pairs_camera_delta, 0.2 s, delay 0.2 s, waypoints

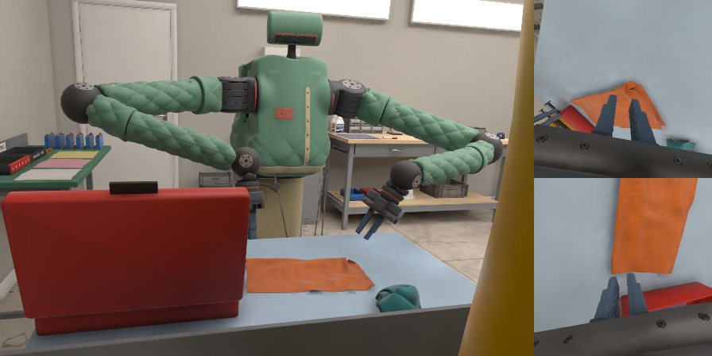R -45 162 1135, 8 100 -6, 44 -9 -89, 14. L 286 162 1182, -57 82 7, 67 52 -53, 20. Base. Camera 504, 4 -97 -22

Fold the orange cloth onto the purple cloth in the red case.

R: position x=+1 y=+0 z=-4 rotation rx=+0.7 ry=-1.5 rz=-0.3 grip=+26 | L: position x=-4 y=-4 z=-1 rotation rx=+2.8 ry=-4.5 rz=-2.2 grip=+18 | base forward=+0 left=+0 turn_left=+0.0
